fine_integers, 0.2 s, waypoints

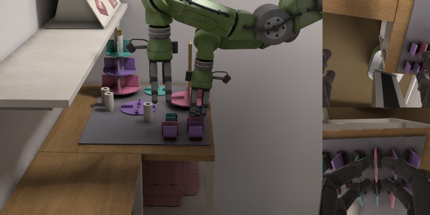R 366 68 76, 10 2 -99, -20 98 0, 14, tips 18 -15 147, 18 15 147, -18 15 146, -18 -15 147. L 431 302 231, 0 0 -100, 30 -95 0, 126, tips 18 74 147, 18 -74 147, -18 -74 147, -18 74 147. Base. Camera 88 1607 721, 23 -90 -37, -97 -25 -1
36556,6769,7625,-3064,30258,114,1416,1842,-1499,14661,1842,1517,14680,-1842,1506,14630,-1842,-1538,14671,43064,30192,23148,31018,4783,-26,12610,1842,7400,14657,1842,-7408,14654,-1842,-7407,14654,-1842,7408,14653,0,0,0

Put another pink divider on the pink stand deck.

36645,6793,7608,-3074,30234,217,1429,1842,-1507,14660,1842,1568,14678,-1842,1496,14628,-1842,-1548,14666,43065,30135,23156,31022,4785,-38,12610,1842,7401,14657,1842,-7409,14653,-1842,-7408,14653,-1842,7410,14653,-11,-15,-1
